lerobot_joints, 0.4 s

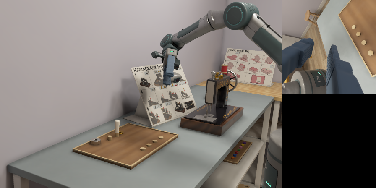R joints 40 49 69 41 103 124, 555 -231 252, 0 84 -55, 17 -54 -82, 30. Torso joints 167. Base. Camera 514 1173 521, 10 -97 -23, -99 -12 5
{"j1.pos": 39.9, "j2.pos": 48.7, "j3.pos": 69.2, "j4.pos": 40.9, "j5.pos": 102.5, "j6.pos": 124.1, "grip.pos": 34, "t1.pos": 167.2, "forward.pos": 0.0, "left.pos": 0.0, "turn_left.pos": 0.0}

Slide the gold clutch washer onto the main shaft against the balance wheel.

{"j1.pos": 37.9, "j2.pos": 51.3, "j3.pos": 65.7, "j4.pos": 38.7, "j5.pos": 100.5, "j6.pos": 124.1, "grip.pos": 34, "t1.pos": 167.1, "forward.pos": 0.0, "left.pos": -0.1, "turn_left.pos": 0.0}
